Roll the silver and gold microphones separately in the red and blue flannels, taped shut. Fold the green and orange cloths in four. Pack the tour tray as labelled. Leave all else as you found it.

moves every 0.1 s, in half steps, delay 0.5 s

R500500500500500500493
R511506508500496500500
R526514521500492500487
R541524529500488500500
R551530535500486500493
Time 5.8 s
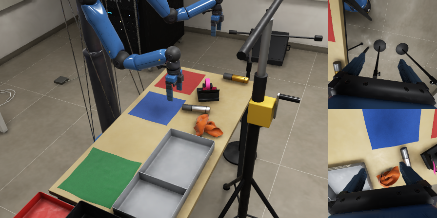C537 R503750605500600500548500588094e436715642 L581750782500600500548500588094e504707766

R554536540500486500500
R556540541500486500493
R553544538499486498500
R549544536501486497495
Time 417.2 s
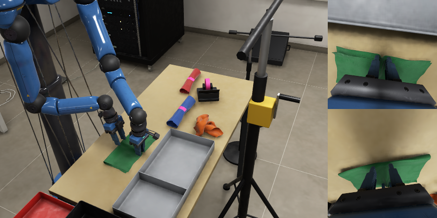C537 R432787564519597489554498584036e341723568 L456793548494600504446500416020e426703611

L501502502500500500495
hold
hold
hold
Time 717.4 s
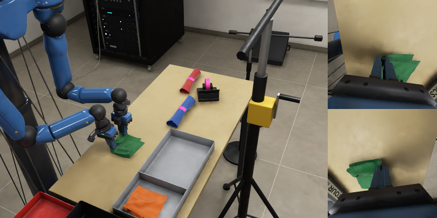C537 R423789557516599505413511549003e339736524 L434788579496600494587500451011e362738615

R502494499 L502494499499500498500
hold
hold
hold
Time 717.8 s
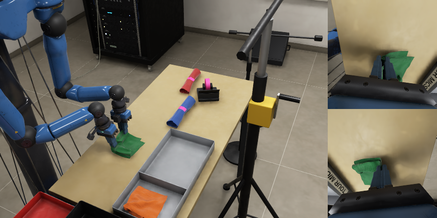C537 R424785556519598503414515549003e339736524 L435785578503600491587493451011e360737616

R504492498498500496500 L504492498499500498500
R509484496497500495500 L507484496497500495500
R511478495496500493500 L511478495496500493500
R513472491494500492500 L514474493494500492500
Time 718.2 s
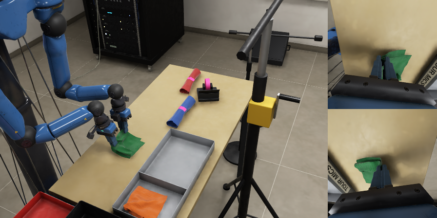C537 R425784556521598502414517548003e339736524 L436783578506599489587490452011e360737616

R515470490493500490500 L515470490493500490500
R518468491495500489500 L517468489495500489500
R518468491495500489500 L517468489495500489500
R517468489493500490500 L518468491495500489500
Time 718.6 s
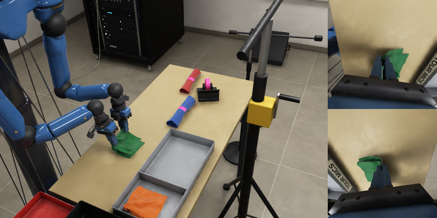C537 R426781555523597501415520548003e339736524 L437781578508599488587487452011e360737616

R517468489493500490500 L517468489495500489500
R517468489495500489500 L517468489495500489500
R518466487495500489500 L516468487496500491500
R517466485495500489500 L517468485494500492500
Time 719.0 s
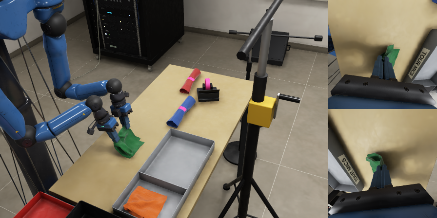C537 R430774553531595497416528547003e339736524 L440774575516597483585478453008e360737616

R517468485495500489500 L517468485493500490500
R518468482493500490500 L517470485495500489500
R518468482493500490500 L518470482495500489500
R515472481495502489500 L517472480496500491500
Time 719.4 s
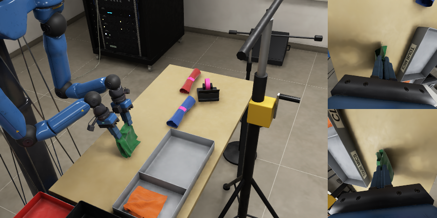C537 R433767551538592493419537545003e340735525 L444767573523595479583469454008e361737616

R516474479495500489500 L516474479496500491500
R516474474494500492500 L517474476496500491500
R517476471496500491500 L517474471496500491500
R518476469496500491500 L518476469496500491500
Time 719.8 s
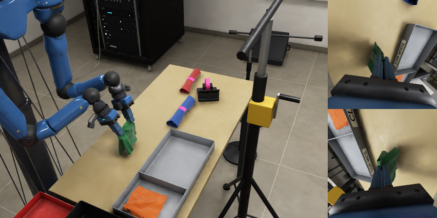C537 R437760547545589489422545544003e341735525 L448760569530592475581461455007e363738615

R515478468496500491500 L515478468494500492500
R513480469495500494500 L513480469495500494500
R509484473496500496500 L510486475497502495500
R506488481497500495500 L506490481498502496500
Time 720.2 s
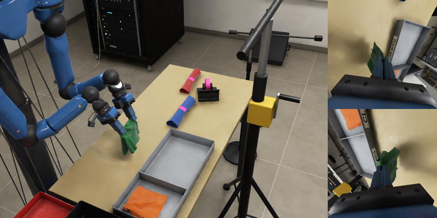C537 R441754542551585485426552542003e342735525 L452754564537589472578454457007e366738614

R504494489 L504494491
hold
hold
hold
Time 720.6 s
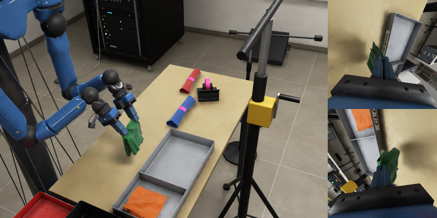C537 R444750535556581483428557540003e342735523 L455750557541585469575448458007e370738612

hold
hold
hold
hold
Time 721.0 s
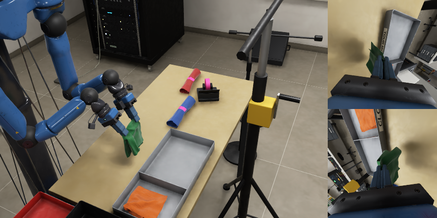C537 R445748533557580482430559539003e342735523 L456749555542585468574447458007e372738611

hold
hold
hold
hold
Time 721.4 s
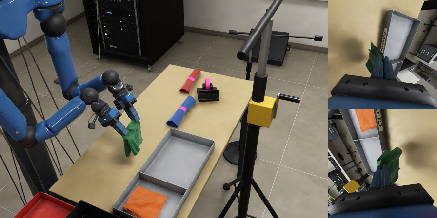C537 R445749533557580482429559539003e342735523 L456749556542585468574447458007e372738611

hold
hold
hold
hold
hold
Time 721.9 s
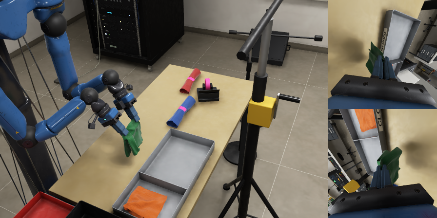C537 R445749533557580482429559539003e342735523 L456749556542585468574447458007e372738611

hold
R504496485 L504494485
R509492469 L509490469
R512488456501502502500 L512490456
R514488448 L514490448
R517488440 L518488442501498502500
R518488437500500500500 L518488437
R518490437 L516490438
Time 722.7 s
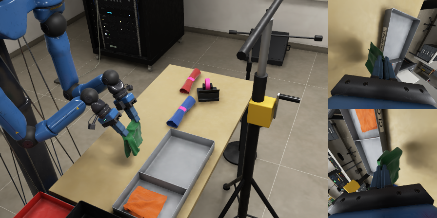C537 R446748531557580482429559539003e342735523 L457748553542585468574447458007e373738610

R517494440500500500500 L517494440
R517498440 L517496440501502502500
R517498440501500502500 L515498441
R516500438 L516498438
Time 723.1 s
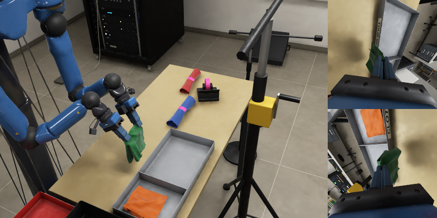C537 R448746521556581482429558540003e345735520 L460746543542585468575448458007e381737604

R515500436 L518500437500500500500
R517500436 L517500436501500502500
R517500436501500502500 L515498436
R517498436 L516498438
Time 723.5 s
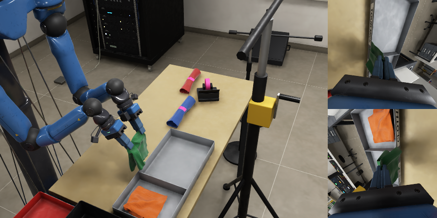C537 R453745505556581483429557540003e349734516 L464745528541586469575449458007e389735595

R518498437 L518500437500500500500
R517500440 L520500441501500502500
R517500445501502502500 L519500444
R519500448 L517500449
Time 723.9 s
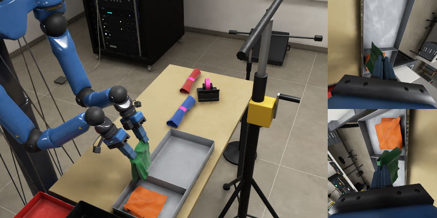C537 R456745493555582483428557540003e353732512 L467745515540586469575450457007e395731585

R520500452 L520498454500500500500
R520502456498500501500 L521500458501500502500
R520502461 L520502461
R522504460500500500500 L520506461
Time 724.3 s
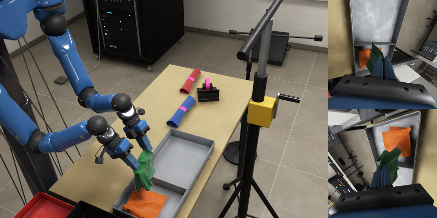C537 R461745477554583484427555541003e358729506 L472745499539587470576451457007e401725575

R523506461 L523506461
R521508462500500500500 L522508464500500500500
R521510465 L521510467501500502500
R521512470500500500500 L521512470
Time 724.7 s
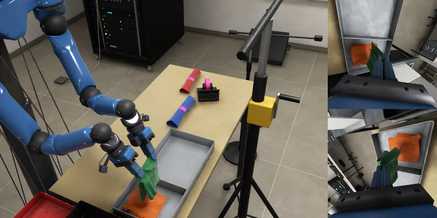C537 R465745467553583484427554541003e363726501 L476745489538588471577452457007e406719567

R520512472 L521512474
R516512479 L517514480
R514512484500500500500 L516512483
R512518489 L514516488
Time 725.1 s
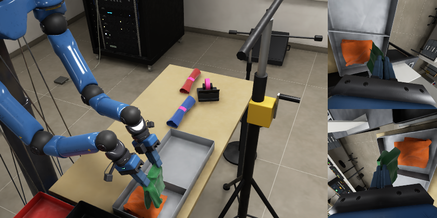C537 R470747459553584485427554541003e368722497 L481747481538588471577452457007e410712561

R512520492 L512520492
R510524493 L511524495
R510524493 L509524496
R506520495 L505520497
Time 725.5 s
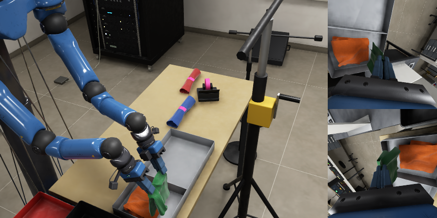C537 R475751452552584485426553542003e372718493 L486751475537588471577453457007e414705555

R504516498 L504516498
R502508499 L502508499
R500502500
hold
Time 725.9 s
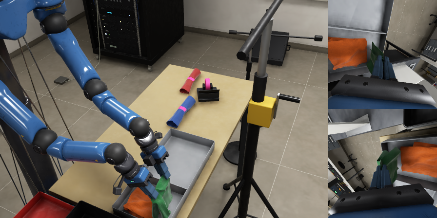C537 R478756450552584485426553542003e374716492 L489756473537588471577453457007e417701553

hold
hold
hold
hold
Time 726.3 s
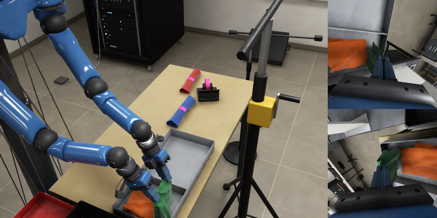C537 R479759450552584485426553542003e375715491 L489759472537588471577453457007e418698552

hold
hold
hold
hold
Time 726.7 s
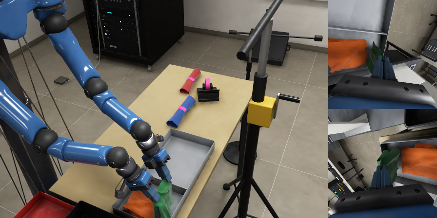C537 R478759450552584485426553542003e375715491 L489759472537588471577453457007e418698552

hold
hold
R502504499 L502504499
R502508499 L502510499
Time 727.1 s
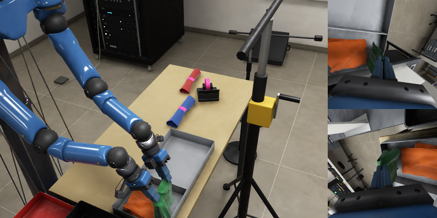C537 R478759450552584485426553542003e375715491 L489759472537588471577453457007e418699552

R502512499499500498500 L502512499499500498500
R502514499 L502514499498500496500
R496514502496500497500 L496514502498500496500
R491512504496500496500 L489512505498500496500
R486510507497500495500 L486510507498500496500
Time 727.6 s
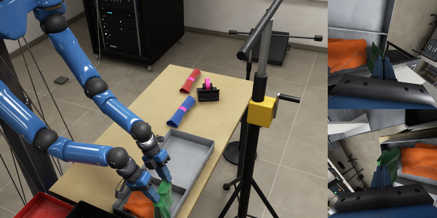C537 R479759450552584485426553542003e375715491 L490759472537588471577453457007e418698552

R482508509498500496500 L483510511497500495500
R482508509498500496500 L483510511497500495500
R483510511497500495500 L483510511498500496500
R485508510497500495500 L485508510498500496500
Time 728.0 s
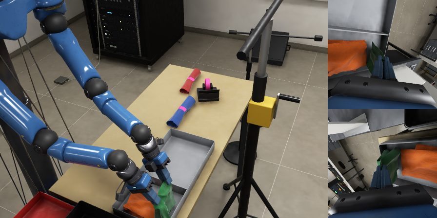C537 R478763450553583484427555541003e374716492 L489763472539587470576451457007e418699552

R482508509498500496500 L483510511498500496500
R482508509498500496500 L482508509498500496500
R482508509497500495500 L482508509498500496500
R481512512 L481512512498500496500
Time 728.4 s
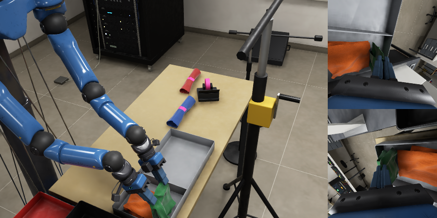C537 R475765452556581483429558540003e370720494 L486765474542585468574448458007e413706556

R479514513498500496500 L479516513498500496500
R479516513496500497500 L479516513498500496500
R479518513496500497500 L479516513498500496500
R482516509 L480516510
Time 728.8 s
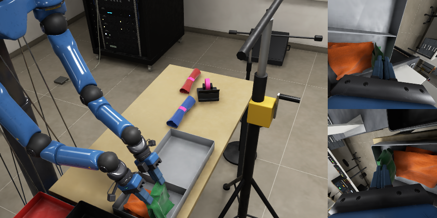C537 R471767454559579481431561539003e364724497 L482767476544583467573445459007e409712560

R486512507499500498500 L486512507499500498500
L493506504
R498500501
hold
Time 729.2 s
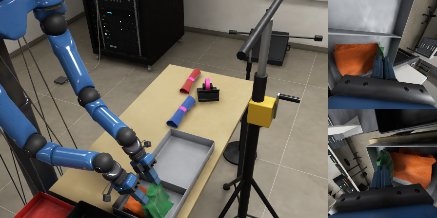C537 R467770456561577480432563538003e358728500 L478771479547582466571443460007e405718564

R500500500
hold
R498500501
R493506504 L494506505
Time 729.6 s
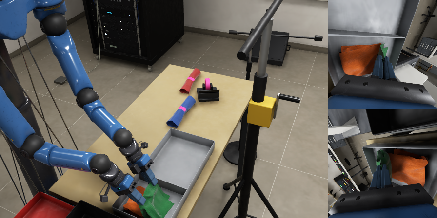C537 R464772458561576479433564537003e355730501 L475773480548581465570441460007e402721566

R488512508499500498500 L488512508499500498500
R485518510 L483518511
R481520512499500498500 L481520512
R481520512 L481522512499500498500
R482522509499500498500 L483520511
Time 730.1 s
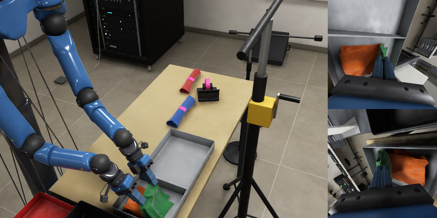C537 R464773458561576479433564537003e355730501 L475773480548581465571441460007e402720566

R484520508 L485520510
R487518509499502498500 L487518509499500498500
R488516508498502496500 L488518508
R489516505 L489514505499500498500
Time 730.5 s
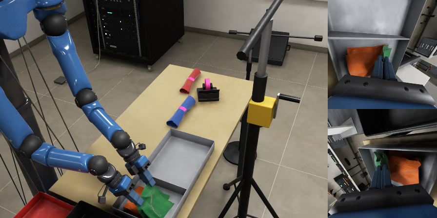C537 R461776460562576479434565537003e351732503 L472777482548580465570441460007e399723569

R489514505 L489514505
R491514504 L492516506
R493516504 L494516505
R495516503 L496514504
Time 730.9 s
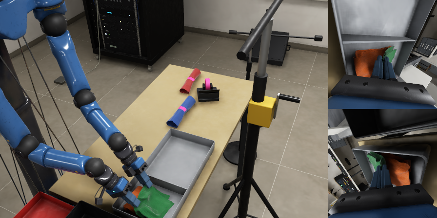C537 R458780462563575479434566537003e347733505 L469781484549580465569440461007e396726572

R496514502 L495512503
R496510502 L496510502
L498506501
hold
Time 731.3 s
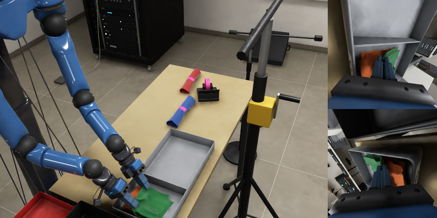C537 R455784463564574478435567537003e344734506 L466785486550579464569439461007e395727574

R500500500
hold
hold
R500498500500500500510
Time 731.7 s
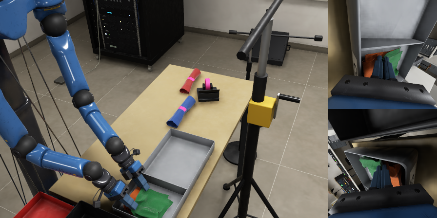C537 R454787464564574478435567537003e344735507 L465788486550579464569439461007e394727574

R500498500500500500504
R500500500499500498506 L500498500497500499503
R500500500
R500498500500500500503 L501498502500500500508
R500496500500500500497
R500498500500500500493
R500500500500500500493
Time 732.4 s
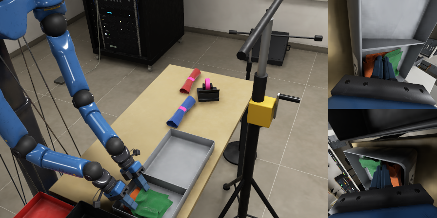C537 R454788464564574478435567537003e344735507 L465788486550579464569439461007e394727574

R500500500500500500493
R500498500500500500509
hold
hold
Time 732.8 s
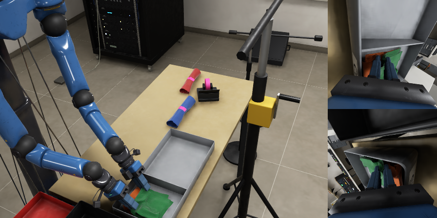C537 R455787464564574478436567537013e343735507 L466788486550579463569438461015e394727574

hold
hold
R500500500500500500504 L500498500500500500505
hold
hold
